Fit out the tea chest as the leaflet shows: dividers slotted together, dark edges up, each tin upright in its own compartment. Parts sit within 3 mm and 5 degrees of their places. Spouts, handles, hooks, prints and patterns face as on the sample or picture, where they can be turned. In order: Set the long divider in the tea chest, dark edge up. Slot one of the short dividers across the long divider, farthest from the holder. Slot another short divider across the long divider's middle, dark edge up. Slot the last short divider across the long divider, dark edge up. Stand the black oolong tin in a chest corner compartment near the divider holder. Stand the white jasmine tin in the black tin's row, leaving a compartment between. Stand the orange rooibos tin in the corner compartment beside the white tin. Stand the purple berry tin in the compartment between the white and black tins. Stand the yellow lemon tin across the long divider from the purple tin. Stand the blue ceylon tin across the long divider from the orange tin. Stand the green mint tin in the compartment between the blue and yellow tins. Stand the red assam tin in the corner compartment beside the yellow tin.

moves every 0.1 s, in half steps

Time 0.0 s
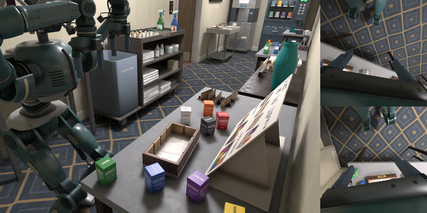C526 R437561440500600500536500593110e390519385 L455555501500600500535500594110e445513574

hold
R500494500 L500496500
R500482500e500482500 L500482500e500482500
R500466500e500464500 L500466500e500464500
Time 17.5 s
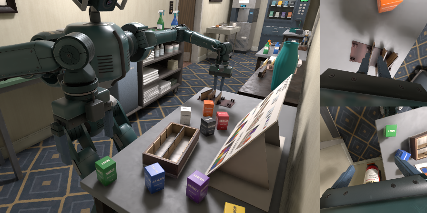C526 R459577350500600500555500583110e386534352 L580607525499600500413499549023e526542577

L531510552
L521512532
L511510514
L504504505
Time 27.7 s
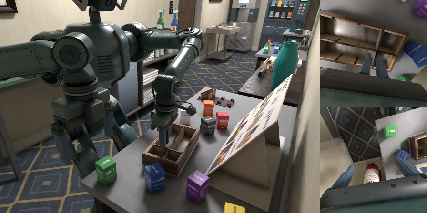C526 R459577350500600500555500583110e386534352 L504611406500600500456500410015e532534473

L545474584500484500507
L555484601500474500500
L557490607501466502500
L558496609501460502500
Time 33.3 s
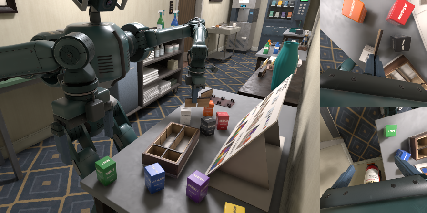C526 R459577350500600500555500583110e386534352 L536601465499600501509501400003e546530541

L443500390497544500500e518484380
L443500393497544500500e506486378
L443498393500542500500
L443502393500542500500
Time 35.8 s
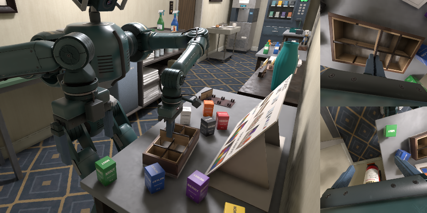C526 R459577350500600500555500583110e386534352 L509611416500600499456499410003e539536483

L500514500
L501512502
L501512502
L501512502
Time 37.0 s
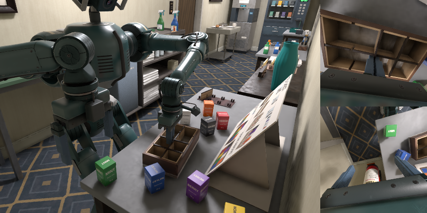C526 R459577350500600500555500583110e386534352 L509618416500600500456500410003e539540482

L500514500e499500498
L500514500
L500518500500500500500
L500500500
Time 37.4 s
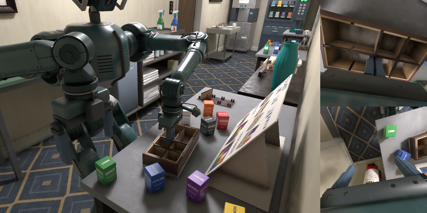C526 R459577351500600500555500583110e386534352 L509619416499600500456500410003e539540481

hold
hold
hold
hold
hold
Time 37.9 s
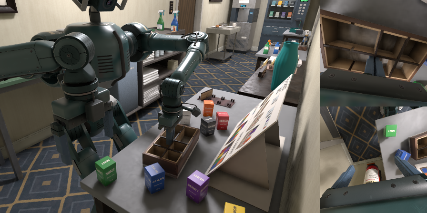C526 R459577350500600500555500583110e386534352 L509619416499600500456500410003e539540481

L500500500500500500512
hold
hold
hold
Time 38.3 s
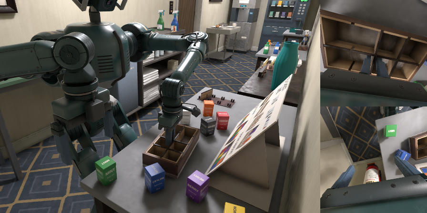C526 R459577350500600500555500583110e386534352 L509619416499600500456500410015e539540481

L500496500
L500484500
L500468503
L502458509
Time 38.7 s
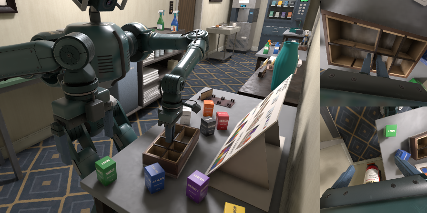C526 R459577350500600500555500583110e386534352 L509614416499600500456500410015e539538482

L511456522500498500500
L525464551500492500500
L538474581500486500507
L544486599500478500500
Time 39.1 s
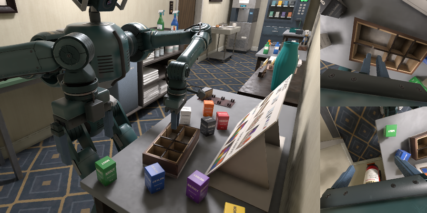C526 R459577350500600500555500583110e386534352 L515607429500600499463499407021e544532494

L548492604500470500500
L549496606500466500500
L549500606501466502500e510492614
L548500604501466502500
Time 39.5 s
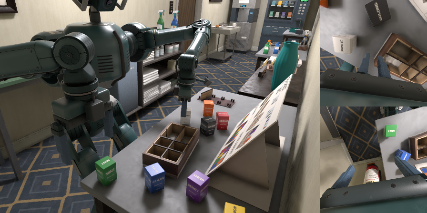C526 R459577350500600500555500583110e386534352 L526606452499600499487499401022e548530519

L548500604502464499500
L548500604502466499500
L549500606501466502500
L547502607501464502500
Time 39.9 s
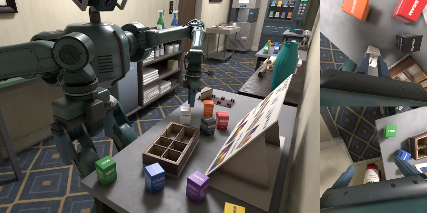C526 R459577350500600500555500583110e386534352 L536606475499600499514499401022e545533545

L548500604502466499500e454516609
L549500606502466499500
L548500604500466500500
L549502606501464502500
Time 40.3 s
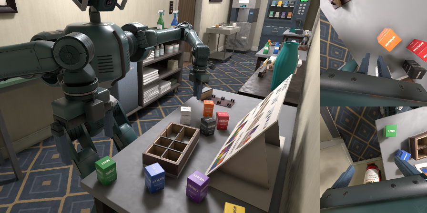C526 R459577350500600500555500583110e386534352 L547606498500600498539499408022e533538569

L549500606503466500500
L549500606502466499500
L548502604502466499500
L546504603500470500500
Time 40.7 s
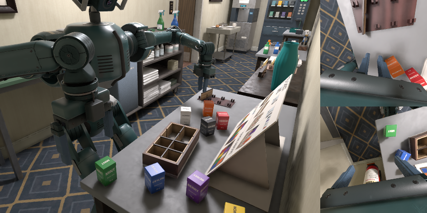C526 R459577350500600500555500583110e386534352 L557607520500600499561499421022e519546583

L546504598500476500500
L539506586502486499500
L530508567503494500500e476520511
L521510544e488514507
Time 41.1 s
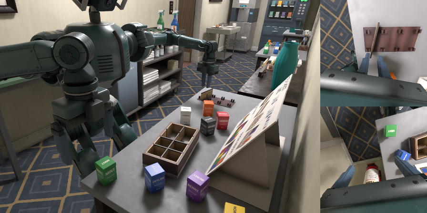C526 R459577350500600500555500583110e386534352 L565608537500600499568499427022e510551589

L514510525
L506508511
L502502503
hold
hold
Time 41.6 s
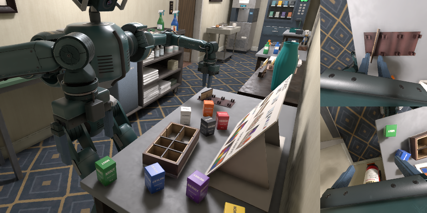C526 R459577350500600500555500583110e386534352 L566609540500600499568500427022e509551589

L500518500
L500538500
L500544500
L499540498
